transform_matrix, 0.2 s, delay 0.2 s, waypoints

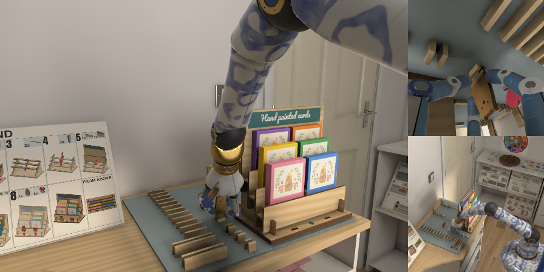R 689 -54 48, 39 -20 -90, 92 8 38, 30, tips 0 -18 143, 23 9 146, -24 9 146. Base. Camera 92 325 382, 86 -47 -19, -48 -88 -1
matrix: 0.002 0.921 0.389 0.689 0.977 0.081 -0.196 -0.054 -0.212 0.381 -0.900 0.048; gripper: 0.030; thumb: 0.000 -0.018 0.143; index: 0.023 0.009 0.146; middle: -0.024 0.009 0.146
base: 0.000 0.000 0.000

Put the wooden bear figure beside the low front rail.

matrix: 0.002 0.921 0.389 0.648 0.977 0.081 -0.196 -0.032 -0.212 0.381 -0.900 0.086; gripper: 0.015; index: 0.011 0.007 0.142; middle: -0.013 0.007 0.142
base: 0.000 0.000 -0.001
